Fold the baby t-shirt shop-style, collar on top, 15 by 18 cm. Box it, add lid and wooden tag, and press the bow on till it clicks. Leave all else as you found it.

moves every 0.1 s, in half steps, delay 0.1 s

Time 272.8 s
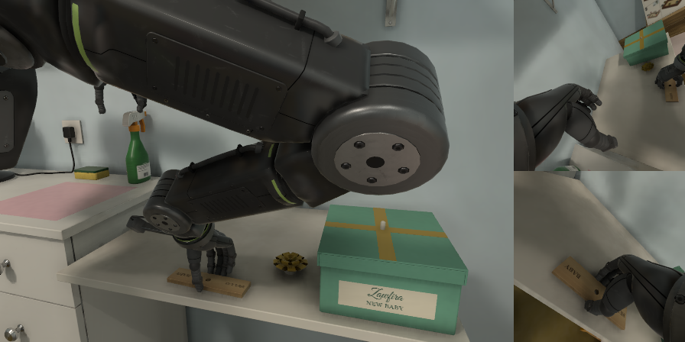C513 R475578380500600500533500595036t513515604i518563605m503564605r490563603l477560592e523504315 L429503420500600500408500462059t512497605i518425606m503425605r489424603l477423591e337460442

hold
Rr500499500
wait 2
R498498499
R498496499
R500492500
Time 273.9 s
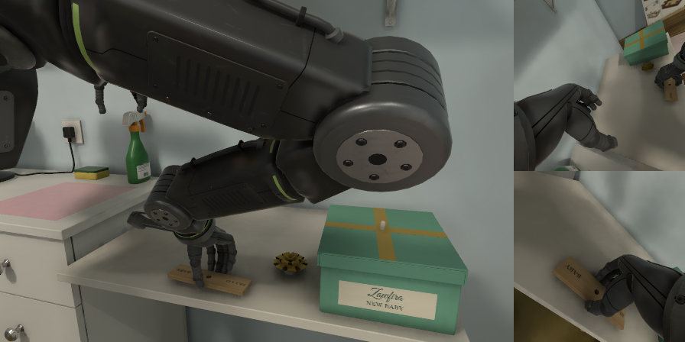C513 R476576381500600500533500595036t513515604i518563606m503563606r490562602l477559592e523503314 L429503420500600500408500462059t512497605i518425606m503425605r489424603l477423591e337460442

hold
hold
hold
R502494501
R506488502
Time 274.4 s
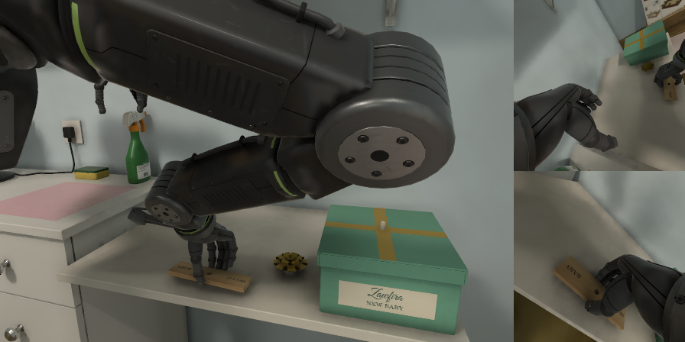C513 R476575381500600500533500595036t513515604i518563606m503564606r490562602l477559592e523502314 L429503420500600500408500462059t512497605i518425606m503425605r489424603l477423591e337460442

R510484503
R512480503501498498500
R515476504
R519474505
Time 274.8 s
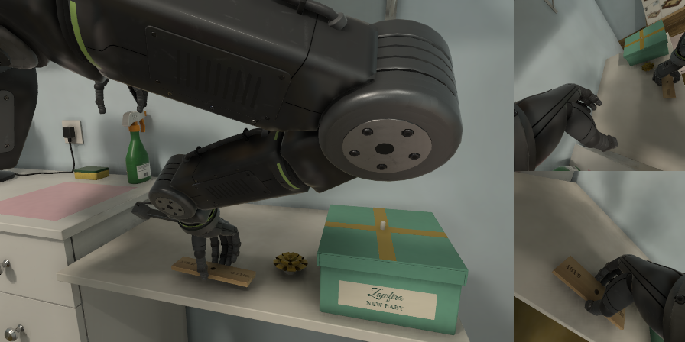C513 R478572382500600500532500595036t513515604i518563606m503564606r490562602l477559592e524500313 L429503420500600500408500462059t512497605i518425606m503425605r489424603l477423591e337460442

R524470504
R526466505
R529458506501500498500
R534452505
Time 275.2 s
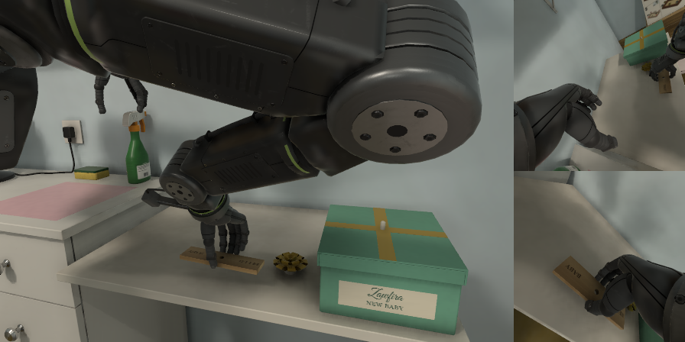C513 R483566383501600500532500595036t513515604i518563606m503564606r490562602l477559592e525496309 L429503420500600500408500462059t512497605i518425606m503425605r489424603l477423591e337460442

R540444505
R546438506501498498500
R552436506
R559438505501498498500
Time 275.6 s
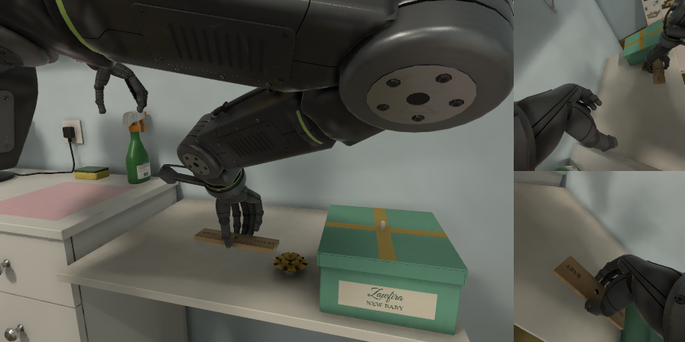C513 R489558384501600500531499595036t513515604i518563606m503564606r490562602l477559592e526491305 L429503420500600500408500462059t512497605i518425606m503425605r489424603l477423591e337460442

R567444504t500509499i500494498m501496498
R576448502501500496500
R585454500
R592458498501498496500
